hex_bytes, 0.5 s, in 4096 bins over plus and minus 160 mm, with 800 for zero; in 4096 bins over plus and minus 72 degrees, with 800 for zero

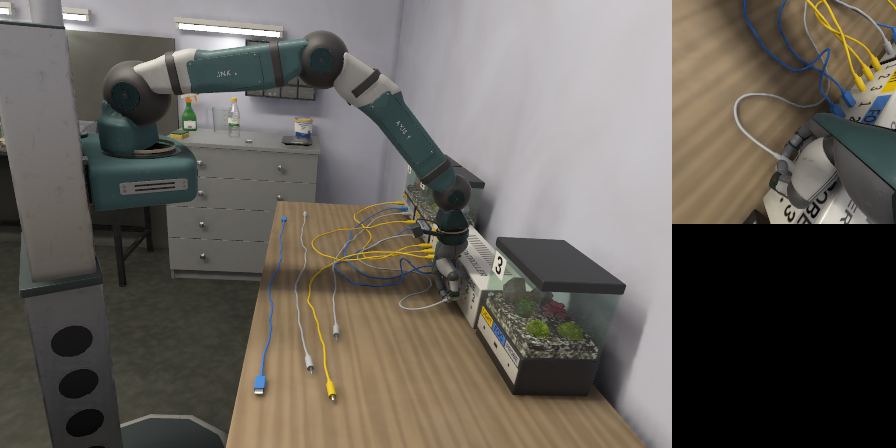R 281 466 808, 22 77 -60, 2 61 79, 0, tips 18 37 106, 19 56 107, 6 45 62. Base. Camera 491, 3 35 94, 100 -8 0

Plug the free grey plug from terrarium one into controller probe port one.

80080F7FC800800800FFF800800800800800800800800800800800800
